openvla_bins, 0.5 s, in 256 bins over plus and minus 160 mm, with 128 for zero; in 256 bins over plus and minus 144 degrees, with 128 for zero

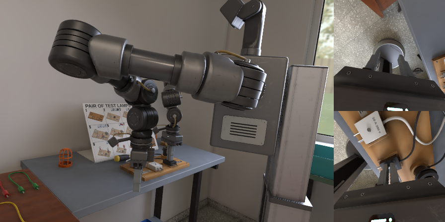R 15 223 1078, -9 99 12, -56 -15 82, 6. L -92 227 710, -9 99 12, -4 -13 99, 50. Base. Camera 403, 9 -99 -12

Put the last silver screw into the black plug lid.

128 127 131 123 180 134 0 128 128 128 128 128 128 116 128 128 128
